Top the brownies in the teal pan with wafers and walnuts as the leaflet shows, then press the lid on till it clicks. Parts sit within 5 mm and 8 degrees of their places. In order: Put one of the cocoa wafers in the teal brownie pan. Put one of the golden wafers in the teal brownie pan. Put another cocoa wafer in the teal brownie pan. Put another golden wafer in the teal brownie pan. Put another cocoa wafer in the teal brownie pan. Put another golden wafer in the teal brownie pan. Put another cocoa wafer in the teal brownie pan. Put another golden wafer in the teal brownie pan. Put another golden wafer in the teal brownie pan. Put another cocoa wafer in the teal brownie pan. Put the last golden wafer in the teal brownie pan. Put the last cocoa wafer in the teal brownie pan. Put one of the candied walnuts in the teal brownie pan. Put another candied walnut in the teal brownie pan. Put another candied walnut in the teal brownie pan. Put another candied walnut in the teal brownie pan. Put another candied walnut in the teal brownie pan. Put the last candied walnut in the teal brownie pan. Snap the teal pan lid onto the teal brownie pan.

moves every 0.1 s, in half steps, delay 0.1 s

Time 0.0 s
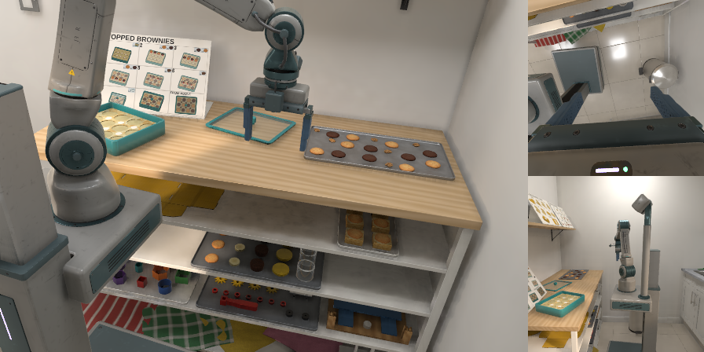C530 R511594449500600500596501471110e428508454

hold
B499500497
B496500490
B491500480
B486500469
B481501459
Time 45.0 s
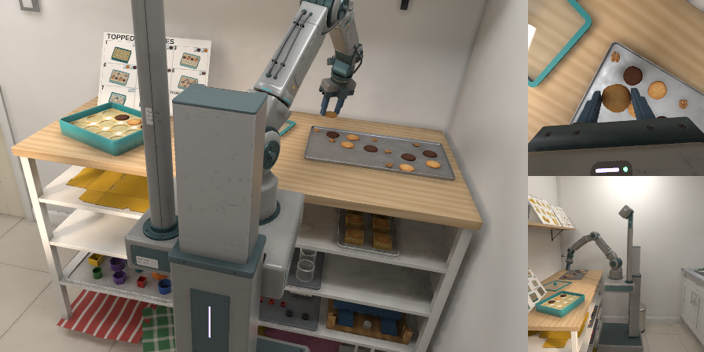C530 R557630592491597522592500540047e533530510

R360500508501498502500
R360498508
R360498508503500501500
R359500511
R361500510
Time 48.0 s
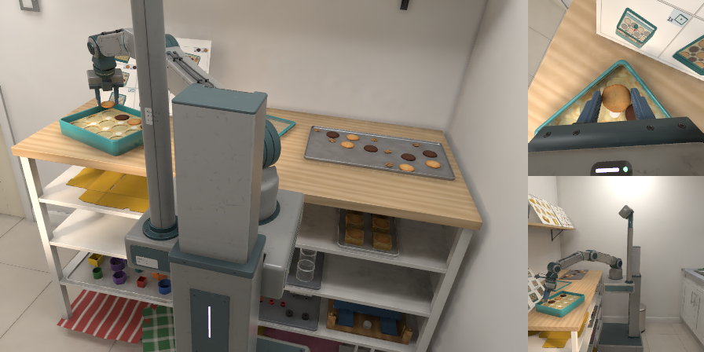C530 R368638604487595530591500541047e436571523

R500500500
hold
hold
R503502505
R504506511
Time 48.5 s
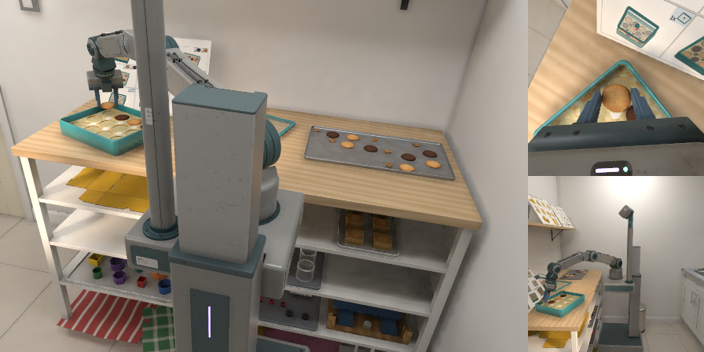C530 R368639604487595530591500541047e435572523

R503516510500502500500
R502526503
R500528500
R500526500
R502522499
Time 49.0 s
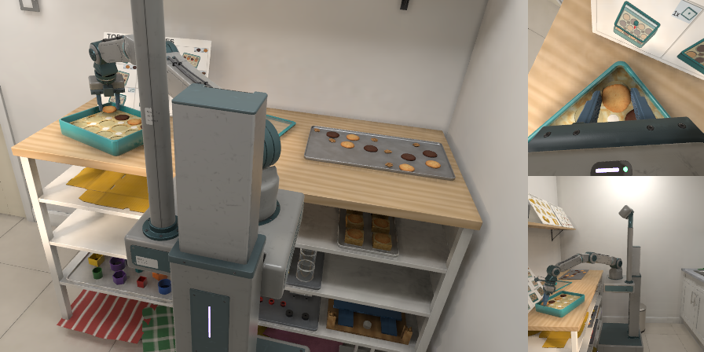C530 R368644606487595530591500541047e435576525

R501514497
hold
R500500500500500500514
R500500500500500500506
hold
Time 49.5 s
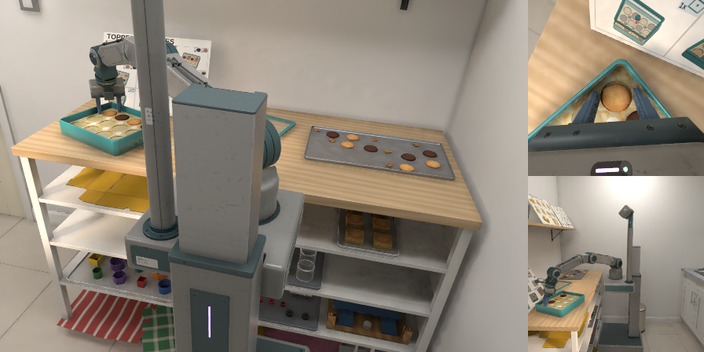C530 R368646605487595530591500541059e435577525

hold
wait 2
R502478496
R509454492
R534432490500502500500
R568432489500506500507
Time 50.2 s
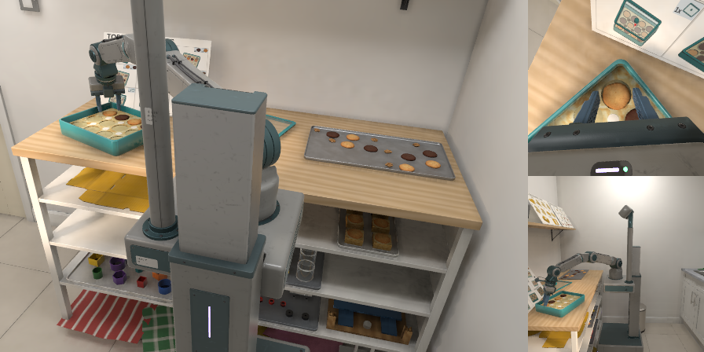C530 R369640604487595530591500541053e437569523

R604444489500510500500
R628464487497512499500
R640480487497514499500
R643490485497516499500
R644494483497516499500e562428472
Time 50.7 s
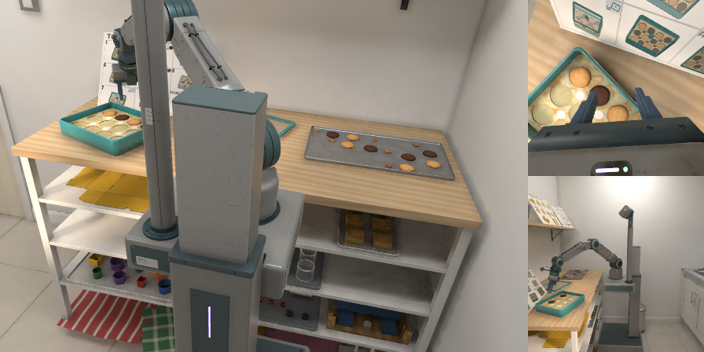C530 R398630601490595531595500531060e454541517

R642496484497516499500
R643498485497516499500
R644500487499516498500
R643500485499516498500
R642500484497518499500
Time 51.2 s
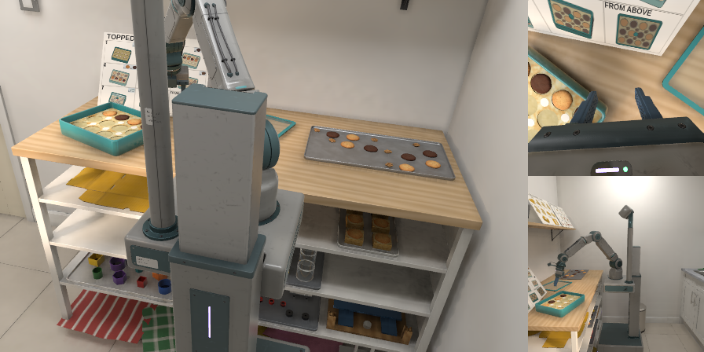C530 R431630598494595531598500519060e466530512

R642500484497518499500
R643500485497516499500
R643500485497516499500
R643500485497516499500
R643500485499516498500
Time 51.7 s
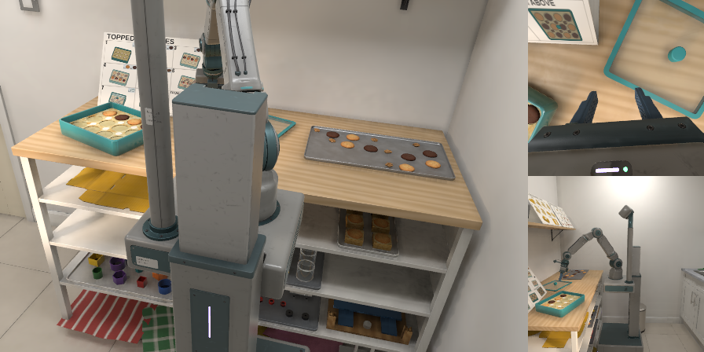C530 R471630594499596529600501503060e485521507

R642500484499518498500
R642500484497518499500
R643500485497516499500
R643500485498516501500
R642500484500516500500
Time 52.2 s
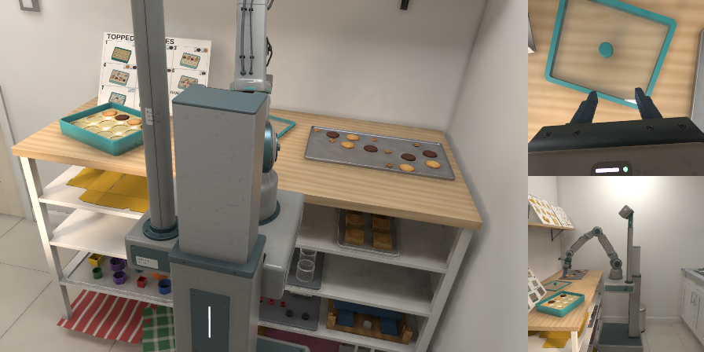C530 R507630590503596528599500489060e500519506

R642500484499518498500
R642500484497518499500
R642500484497516499500
R645500484500516500500
R642502484500516500500
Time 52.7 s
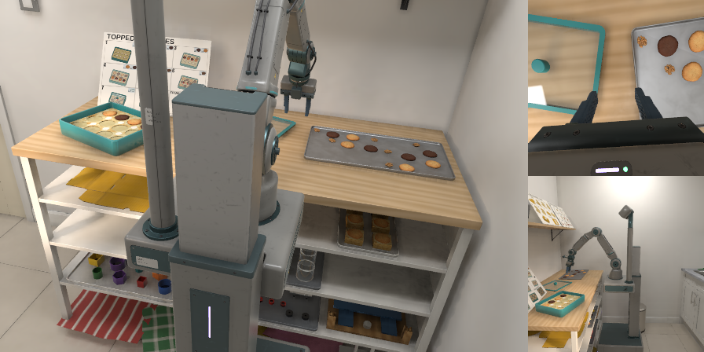C530 R543630586507596526597500474060e514521506

R642500484498518501500
R641502485497516499500
R642500484499516498500
R642500484500516500500e558534518
R642500484500518500500e561540518
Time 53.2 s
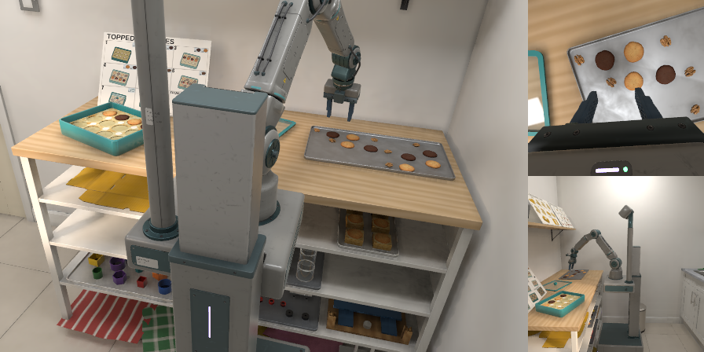C530 R579630582510597524592500461060e530528509

R641502485498516501500
R641504485498516501500
R642506484500516500500
R641510485499518498500
R640516483499518498500
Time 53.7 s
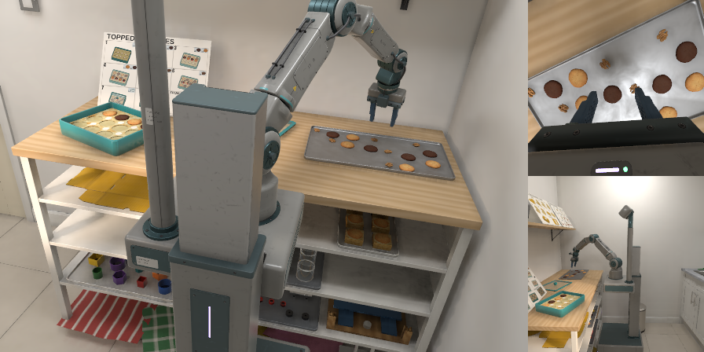C530 R612631578512597521586501449060e545539513

R638524484500516500500
R627536485500514500500
R615546488500514500500
R587556492502510499500
R561564493502508499500
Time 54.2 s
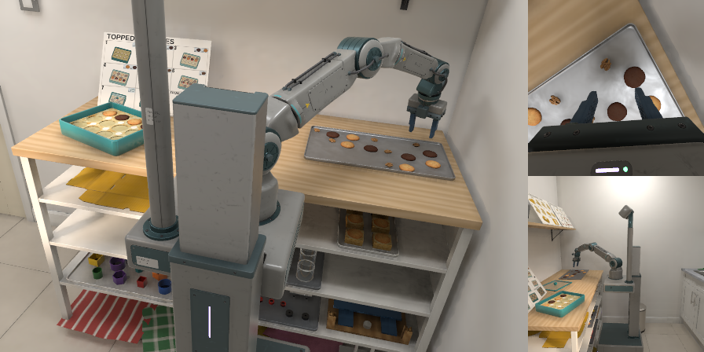C530 R645638575514597518578500437060e566566514

R533556497
R513546499
R504526500
hold
hold
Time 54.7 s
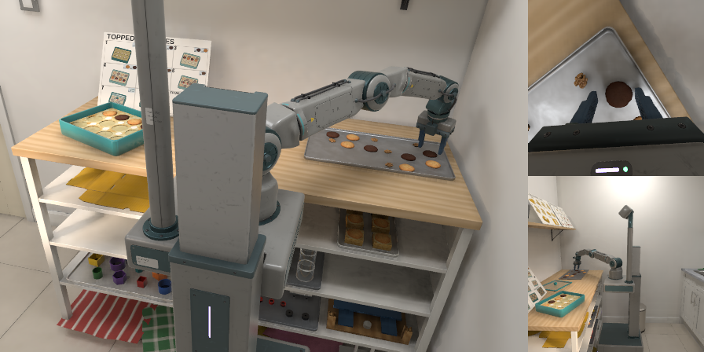C530 R653651573515597518576501435060e573584514

hold
hold
R503508501
R505516497499500498500
R505518497
R502512499
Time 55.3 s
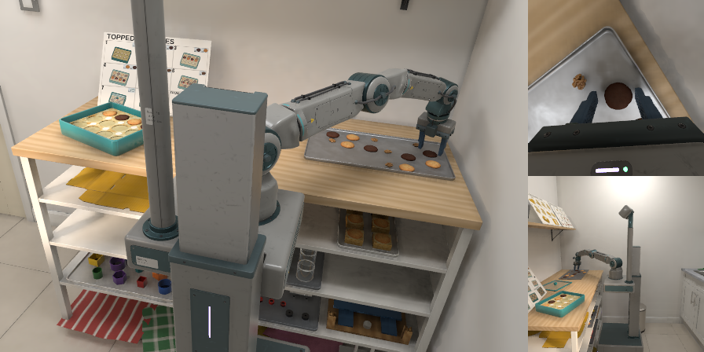C530 R654653573516597518576500435060e573585514

R500506500
hold
R500500500500500500483
hold
hold
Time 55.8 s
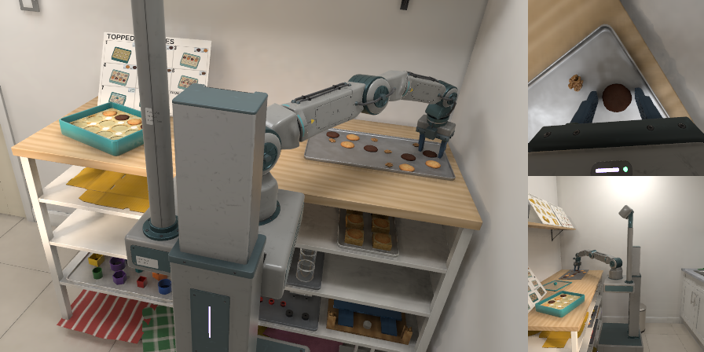C530 R654654573516597518576500435048e573586514

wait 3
R499478498
R496454500
R476426502500498500500
R450418505500496500500
R414420507500492500500
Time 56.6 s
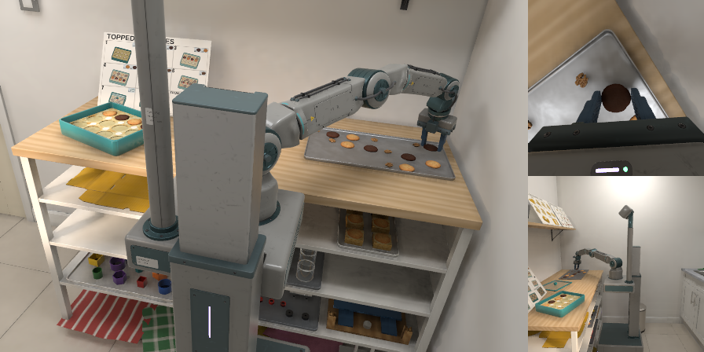C530 R652644573516597518576500435048e569572514

R387436507500488500500
R370456510500486500500
R364470508498484501500
R363482509498484501500
R363488509499484503500
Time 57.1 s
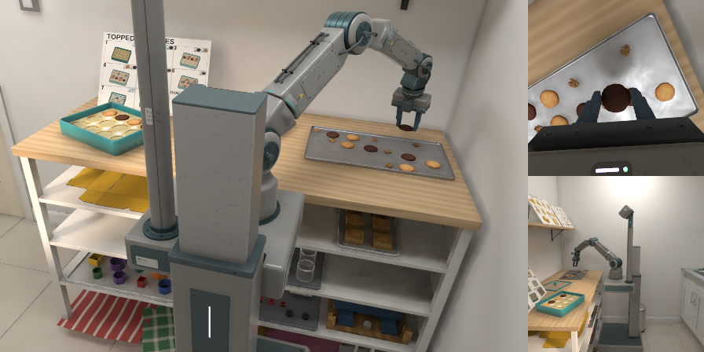C530 R622631575514597520583499445048e548541512

R360494508499484503500
R361498510498484501500
R361500510500484500500
R361498510500486500500
R363498509500486500500
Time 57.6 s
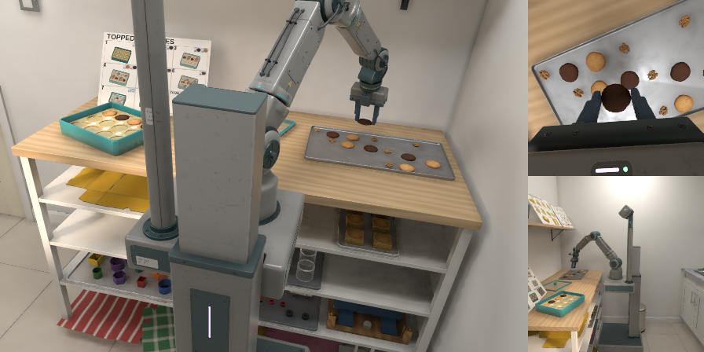C530 R590630578512597522590499455048e533529509

R361498510500484500500
R361500510499484503500
R363498509499484503500
R363498509500484500500
R361500510500484500500
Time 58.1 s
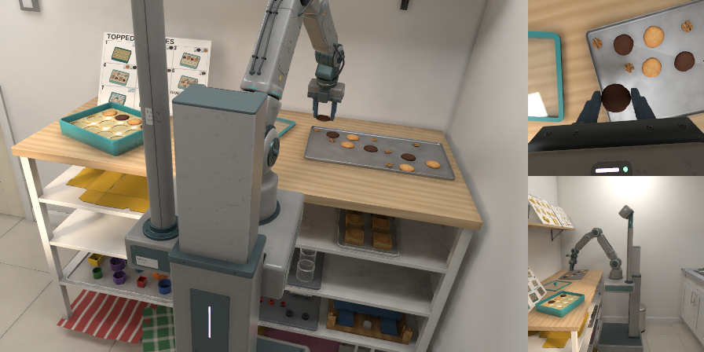C530 R551630580508597524595500469048e514520504

R360500508500484500500
R361500510501484502500
R361498510501484502500
R361498510500484500500
R360500508500484500500
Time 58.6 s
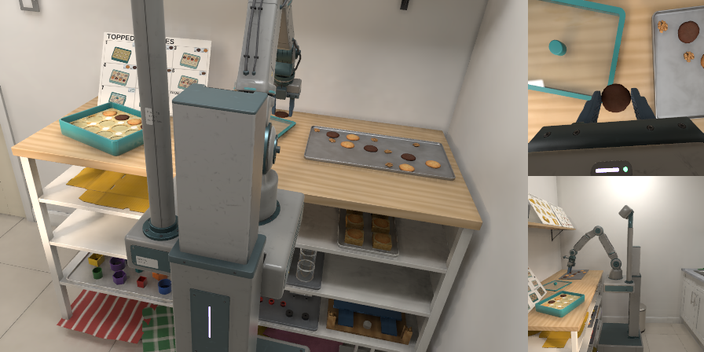C530 R519630582505597525598500481048e503517502

R360500508501484502500
R363500509501484502500
R363500509500484500500
R360500508500484500500
R360500508501484502500
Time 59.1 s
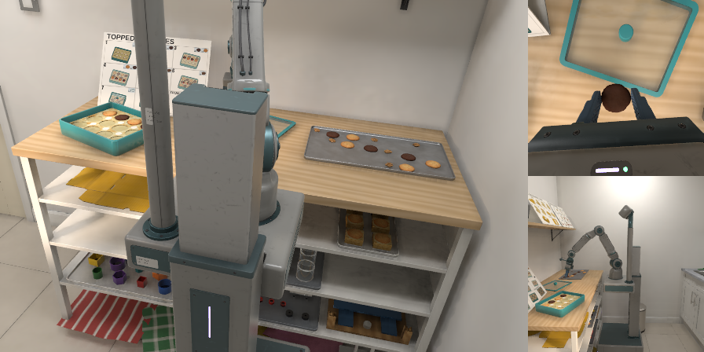C530 R481630584501597525600499497048e487518503

R363500509501484502500
R363500509501484502500
R361500510500484500500
R360500508500484500500
R360500508501484502500e434530514
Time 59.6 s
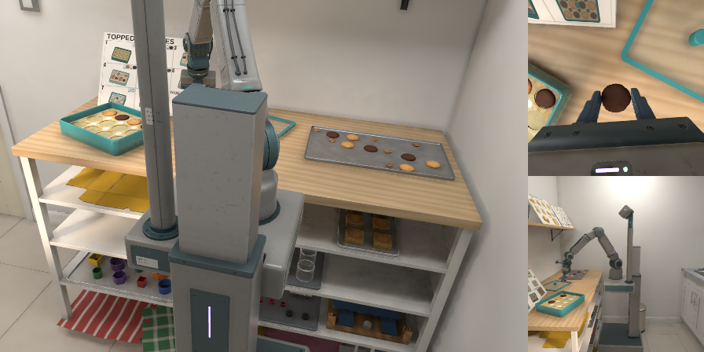C530 R445629587498597526599500510048e473523506

R362500507501484502500
R362500507501484502500
R363500509501486502500
R363500509501486502500
R362500507502484499500
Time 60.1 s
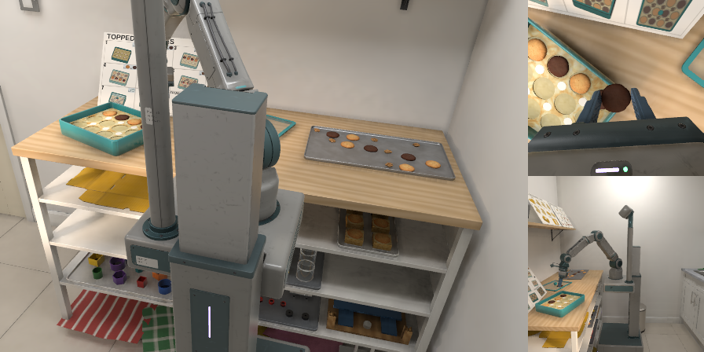C530 R413629588494597525597500522048e460531510

R362502507502484499500
R362504507501484502500
R369510508501484502500
R379514509501486502500
R396520506501490502500
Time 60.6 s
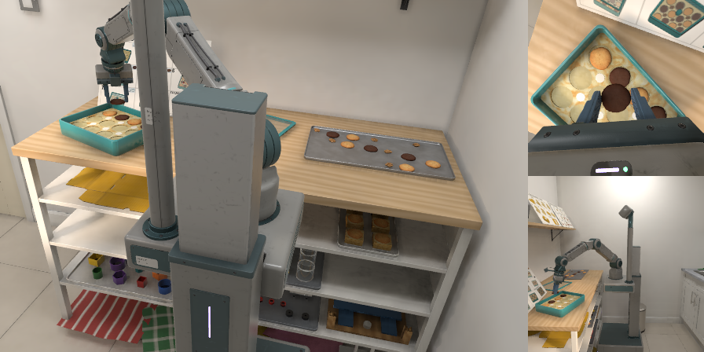C530 R375631590491597524593500537048e439555516

R418524505501494502500
R447528505
R471530502501498502500
R489520501
hold
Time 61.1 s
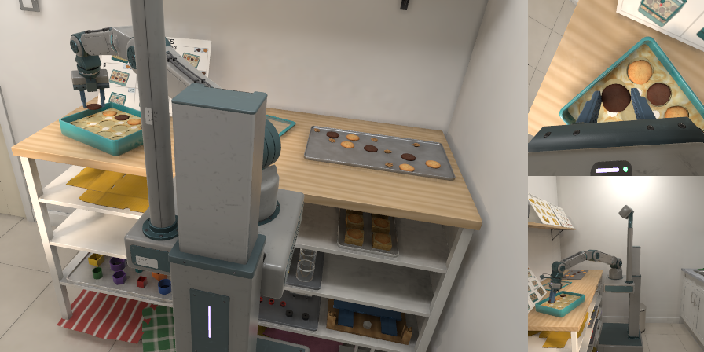C530 R360637591489596524591500541048e431571519

hold
hold
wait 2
R502516499
R502532499
R500540500
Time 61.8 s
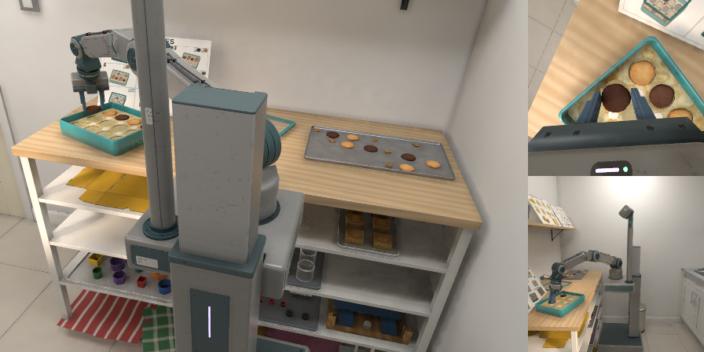C530 R360640591489596524591500541048e431572519

R500534500502500499500
R500524500
R502514499
R501506502
R501502502500500500514
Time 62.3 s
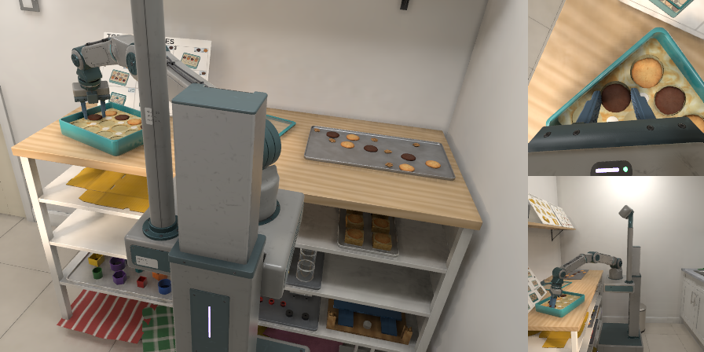C530 R360646591489596525591500541048e430574519

R500500500500500500506
hold
hold
hold
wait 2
R502476496
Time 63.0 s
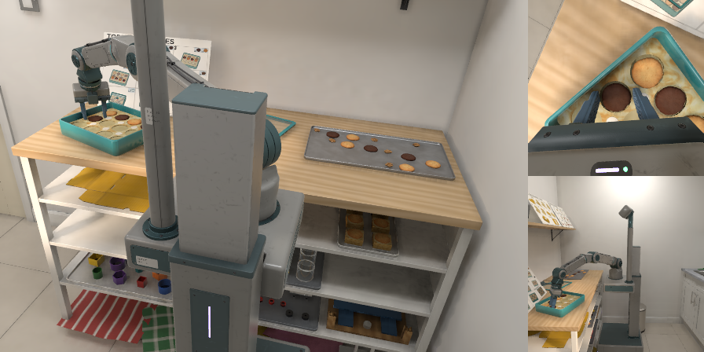C530 R360646592489596525591500541054e430575519

R508454493
R533434493
R563434494
R600444498497500499500
R623462494497500499506
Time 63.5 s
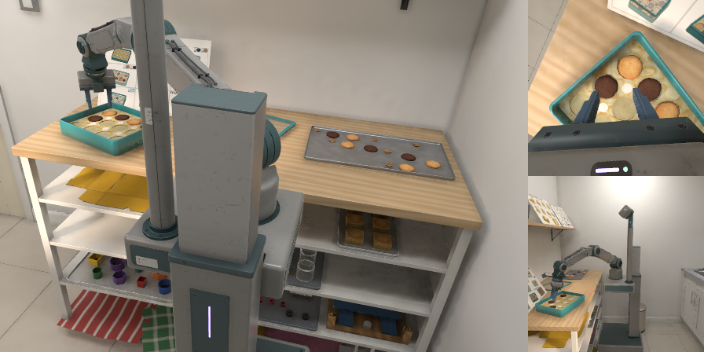C530 R368634590489596525591500541054e435561517

R638480496496502498500
R640486492496502498500
R641494494495502498500
R641496493495502498500
R642498495494502497500
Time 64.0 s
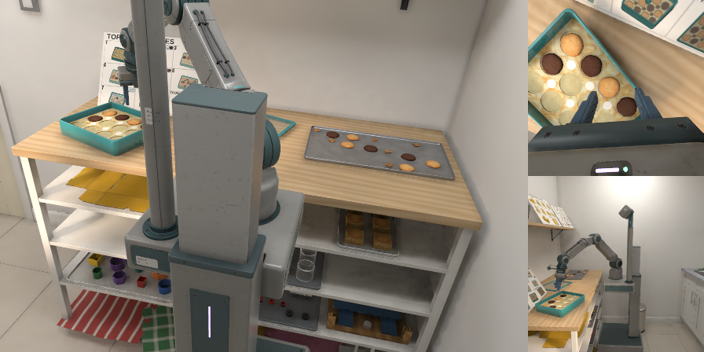C530 R403630589490597522592500540060e455537514

R641500493494502497500
R641500493494502497500
R641500494494502497500
R641500494495502496500
R641500494494502497500
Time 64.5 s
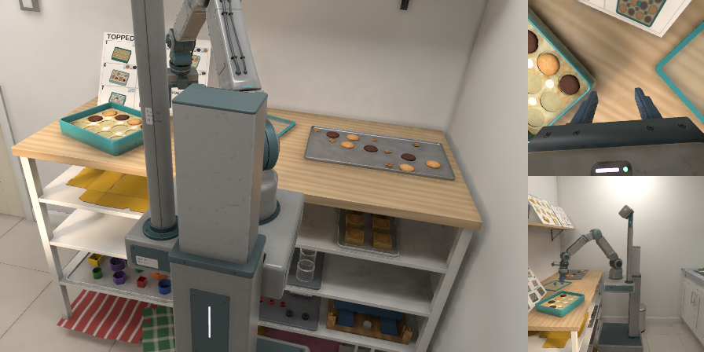C530 R442630587493598518592500538060e478525511

R639500495
R639500495495502498500
R641500494494502497500
R641498494494502497500
R641500494495502496500
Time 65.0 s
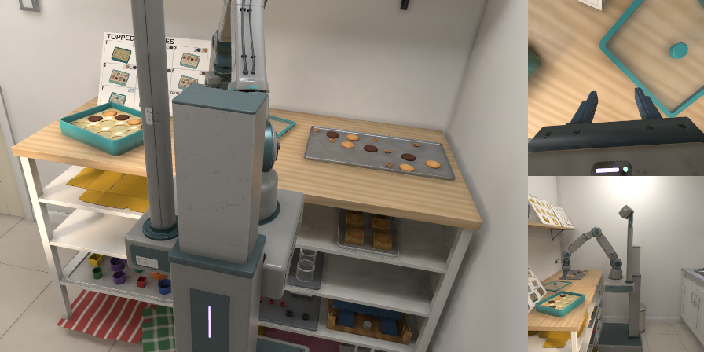C530 R478630586495599513593500537060e494521509

R641500494496502498500
R641500494495502498500
R641500494495502498500
R641502494494502497500
R639500495495502496500
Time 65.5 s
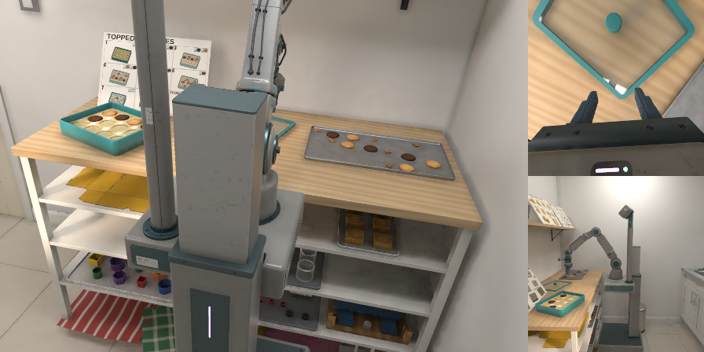C530 R514630584496600509593500536060e508521508

R640502492495502498500e547516510
R640502492495502498500
R641506494496502498500
R639510495495502496500
R638518493494502497500
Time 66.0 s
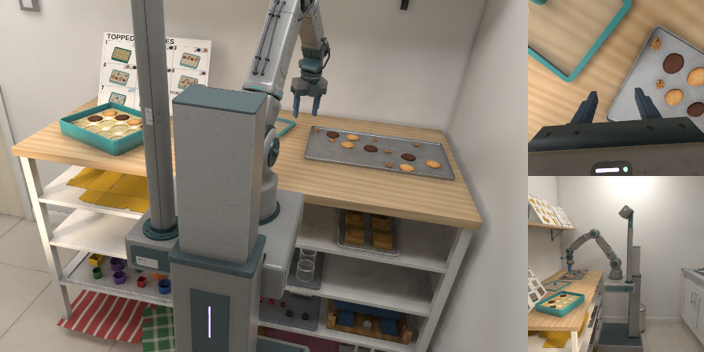C530 R546631583498600505594500534060e518525511

R637526494
R628538494496502498500
R613550493496502498500
R582560495
R555566496499500498500
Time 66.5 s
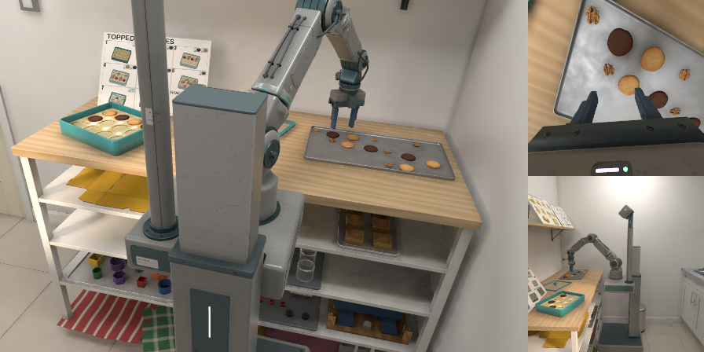C530 R578640581499600500594501533060e535537517

R527556499499500498500
R512544500
R502524499
hold
R500500500
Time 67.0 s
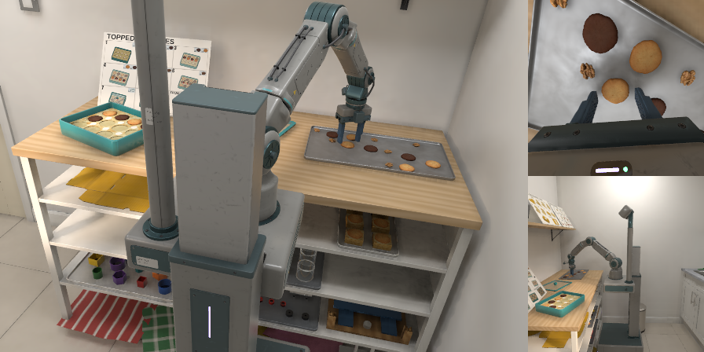C530 R583651581500600499594500533060e541545521

hold
R498502501
R498510501
R497520499
R498520501
R500512500
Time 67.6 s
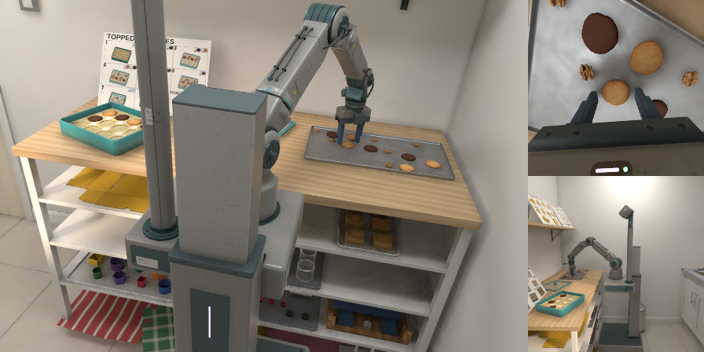C530 R583653581500600500594500533060e541546521

R500504500
hold
hold
R500500500500500500483
hold
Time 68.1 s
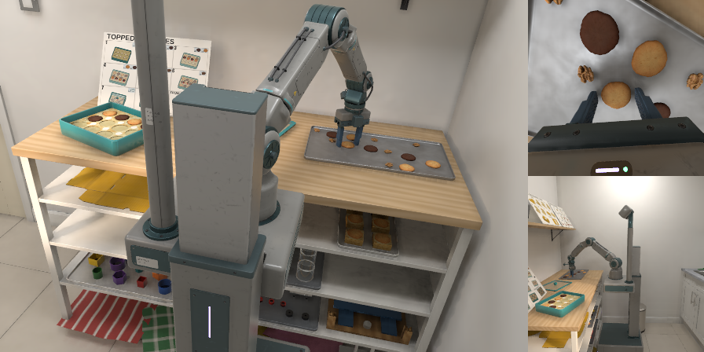C530 R583654581500600500594500533057e542547522

hold
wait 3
R500478500
R496452500
R475426500
R450416501
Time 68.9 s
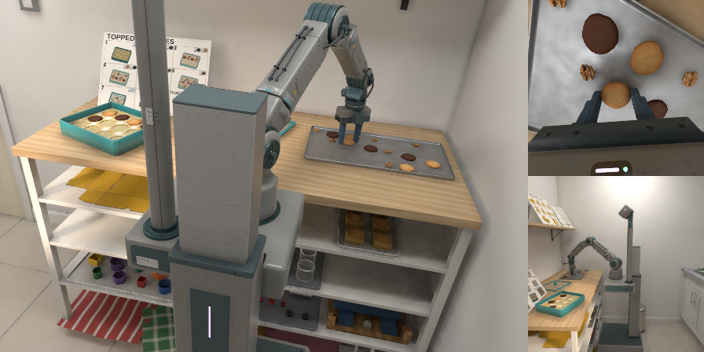C530 R583650581500600500594500533048e541544521

R416420502
R390436500
R372454501501500502500
R366468503
R363480502
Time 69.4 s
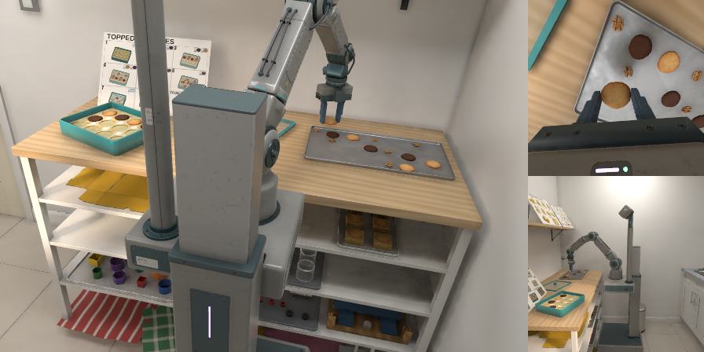C530 R561633581500600500594500533048e526530514

R360488501
R360494501
R360498501
R360500501
R360500501
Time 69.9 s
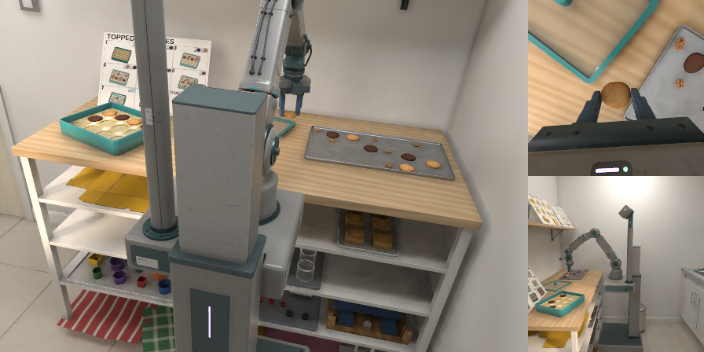C530 R525630581500600501594500533048e510523510

R361498503
R362500500
R360500501
R360500501
R360498501
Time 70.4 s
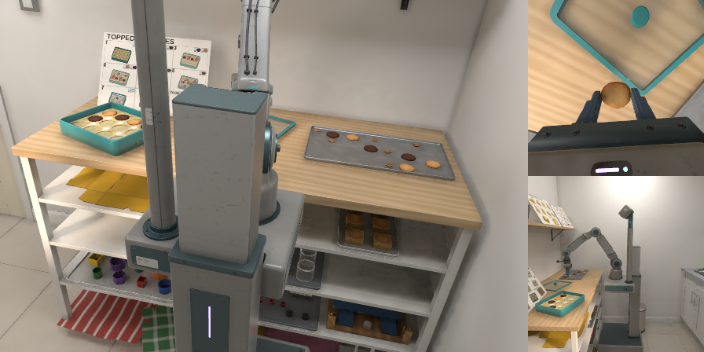C530 R490630581500600500594500533048e496522510

R360500501
R361500503
R361500503
R362500500
R362500500
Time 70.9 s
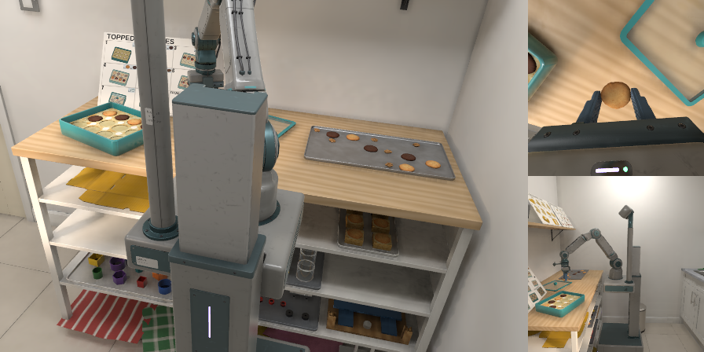C530 R451630582500600500594500533048e478527513

R362500500
R360500501
R360500501
R360502501
R363504502
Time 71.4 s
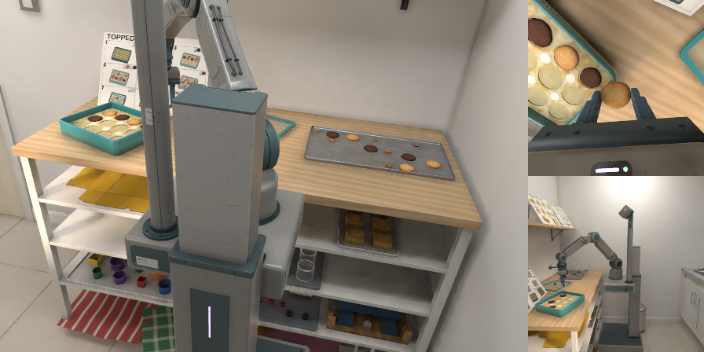C530 R419630582500600500594500533048e464535517

R363506502501500502500
R369512501
R378516500
R397524501
R420530501
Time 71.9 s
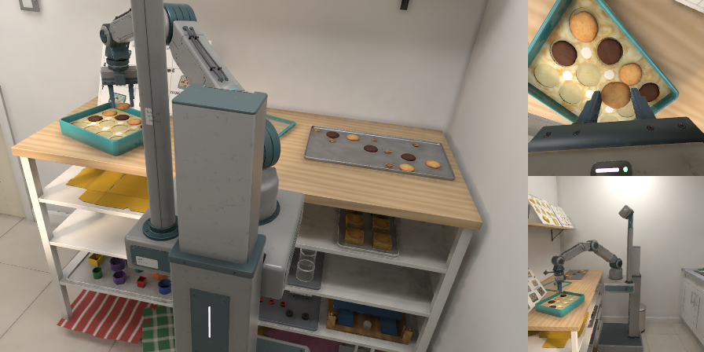C530 R383632582500600500595500533048e441558521

R450534501
R473532501
R491520500
hold
R500500500
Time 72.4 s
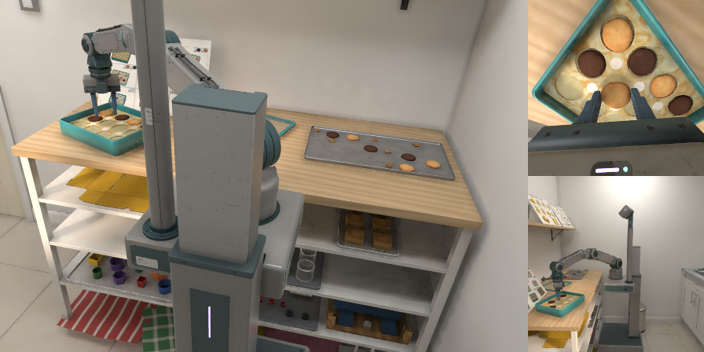C530 R373639582500600501594500533048e436568522

hold
hold
R502514499
R502530496
R502538496499500498500
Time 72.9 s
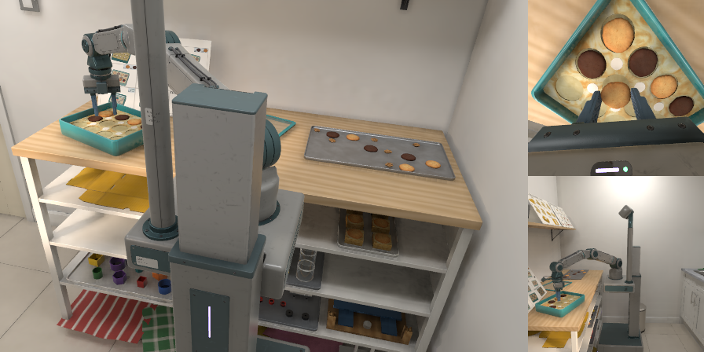C530 R373641582500600501594500533048e436569522

R500530500
R500520500
R500512500
R502506499
R500502500500500500515
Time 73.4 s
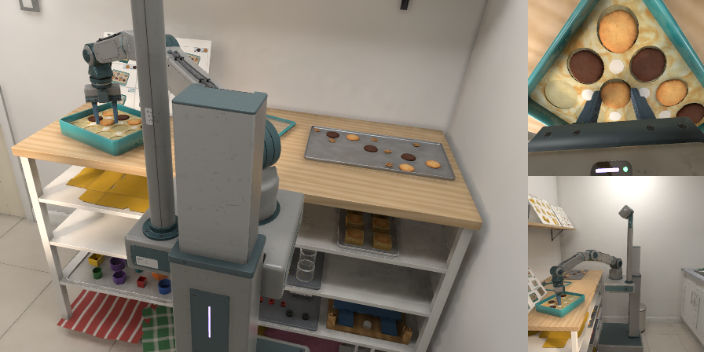C530 R373647582500600500594500533048e436571523

R500502500500500500506
hold
hold
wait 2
R500480500
R504456500
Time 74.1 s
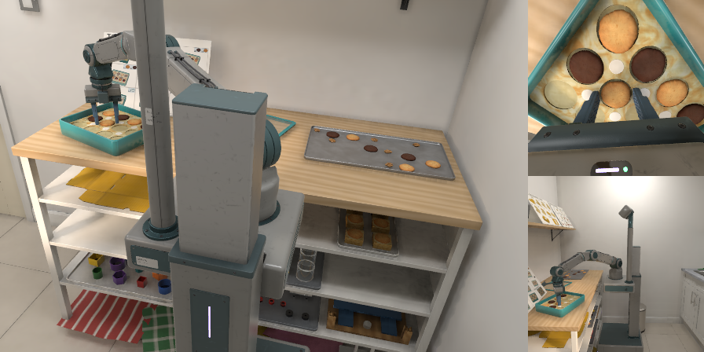C530 R373647582500600500594500533054e436571523

R527434499
R558432497
R596444499
R621462498498500501506
R633476496
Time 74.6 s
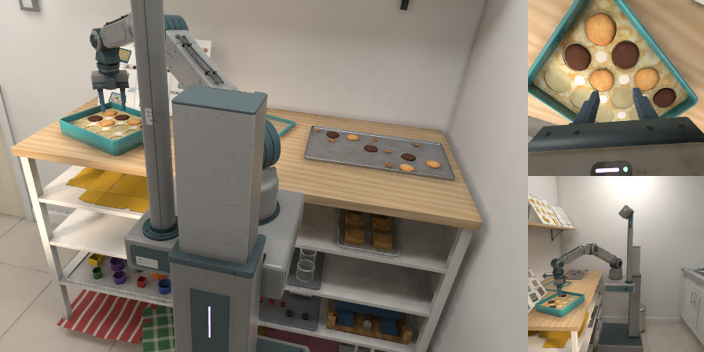C530 R387633582500600501594500533054e448550520

R636484497
R635492495
R638496495
R638498495
R638498495
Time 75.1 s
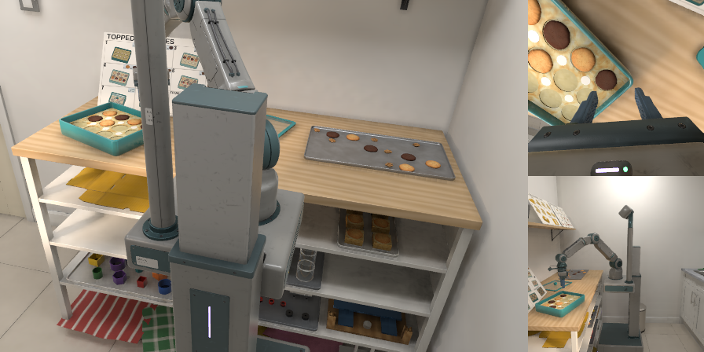C530 R421631581499600500594501533060e468532516

R636500496
R636500496
R636500496e553470479
R635498495e551474480
R635498495
